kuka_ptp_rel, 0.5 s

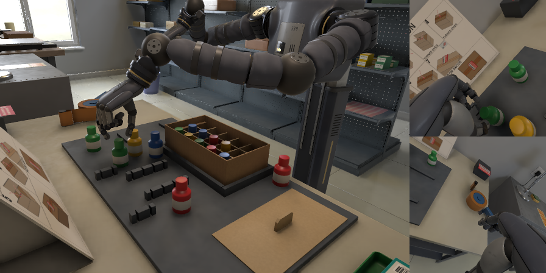R joints 55 58 -38 131 57 -98 54, 472 -246 191, 0 0 -100, 100 0 0, 96, tips 15 -12 123, 21 106 124, 4 106 125, -13 107 122, -28 104 102. L joints 74 22 -63 60 47 -68 33, 746 172 100, 0 0 -100, -100 1 0, 21, tips 15 -22 124, 15 -72 126, 7 -43 74, -10 -40 66, -22 -39 60. Torso joints 633. Base. Camera 824 847 386, -38 -83 -41, -91 41 3

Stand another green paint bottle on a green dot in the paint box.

L: PTP_REL {A1 -0.99, A2 -0.07, A3 -0.12, A4 -0.37, A5 -0.51, A6 1.12, A7 0.08}
L: GRIP(9.9)
L: SET_thumb({thumb_x 0.0, thumb_y -7.0, thumb_z -0.5})
L: SET_index({index_x 0.0, index_y 6.5, index_z 0.0})
